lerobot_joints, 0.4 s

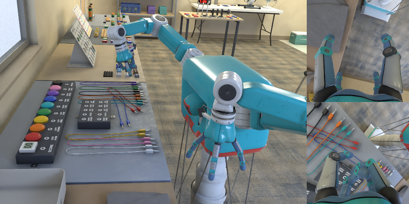R joints 110 90 -95 110 125 -101 -44, 346 -368 988, -34 3 -94, 9 100 0, 25, tips 0 -24 123, -12 0 96, 0 15 124, 17 0 76. L joints 94 129 -68 131 -59 100 -94, 234 458 1025, 0 0 -100, -50 -87 0, 126, tips 0 73 123, 73 0 123, 0 -73 123, -73 0 123. Torso joints 340. Base. Camera 577 1106 1506, -22 -89 -41, -98 21 6
{"right_j1.pos": 109.6, "right_j2.pos": 89.7, "right_j3.pos": -94.8, "right_j4.pos": 110.5, "right_j5.pos": 125.3, "right_j6.pos": -100.6, "right_j7.pos": -43.8, "right_grip.pos": 20, "right_thumb_x.pos": 0.0, "right_thumb_y.pos": -24.0, "right_thumb_z.pos": 122.6, "right_index_x.pos": -11.6, "right_index_y.pos": 0.0, "right_index_z.pos": 96.4, "right_middle_x.pos": 0.0, "right_middle_y.pos": 14.8, "right_middle_z.pos": 123.5, "right_ring_x.pos": 17.4, "right_ring_y.pos": 0.0, "right_ring_z.pos": 76.3, "left_j1.pos": 94.2, "left_j2.pos": 129.2, "left_j3.pos": -67.6, "left_j4.pos": 131.1, "left_j5.pos": -58.6, "left_j6.pos": 99.9, "left_j7.pos": -93.7, "left_grip.pos": 100, "left_thumb_x.pos": 0.0, "left_thumb_y.pos": 72.7, "left_thumb_z.pos": 123.1, "left_index_x.pos": 72.8, "left_index_y.pos": 0.0, "left_index_z.pos": 123.1, "left_middle_x.pos": 0.0, "left_middle_y.pos": -72.8, "left_middle_z.pos": 123.1, "left_ring_x.pos": -72.8, "left_ring_y.pos": 0.0, "left_ring_z.pos": 123.1, "t1.pos": 340.4, "forward.pos": 0.0, "left.pos": 0.0, "turn_left.pos": 0.0}

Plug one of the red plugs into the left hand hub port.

{"right_j1.pos": 104.9, "right_j2.pos": 90.0, "right_j3.pos": -97.0, "right_j4.pos": 107.5, "right_j5.pos": 126.4, "right_j6.pos": -97.5, "right_j7.pos": -39.8, "right_grip.pos": 20, "right_thumb_x.pos": 0.0, "right_thumb_y.pos": -23.9, "right_thumb_z.pos": 122.6, "right_index_x.pos": -17.9, "right_index_y.pos": 0.0, "right_index_z.pos": 84.0, "right_middle_x.pos": 0.0, "right_middle_y.pos": 14.7, "right_middle_z.pos": 123.6, "right_ring_x.pos": 17.3, "right_ring_y.pos": 0.0, "right_ring_z.pos": 79.8, "left_j1.pos": 94.2, "left_j2.pos": 129.2, "left_j3.pos": -67.7, "left_j4.pos": 131.1, "left_j5.pos": -58.6, "left_j6.pos": 99.9, "left_j7.pos": -93.8, "left_grip.pos": 100, "left_thumb_x.pos": 0.0, "left_thumb_y.pos": 72.7, "left_thumb_z.pos": 123.1, "left_index_x.pos": 72.8, "left_index_y.pos": 0.0, "left_index_z.pos": 123.1, "left_middle_x.pos": 0.0, "left_middle_y.pos": -72.8, "left_middle_z.pos": 123.1, "left_ring_x.pos": -72.8, "left_ring_y.pos": 0.0, "left_ring_z.pos": 123.1, "t1.pos": 340.3, "forward.pos": -0.2, "left.pos": 0.0, "turn_left.pos": 0.0}
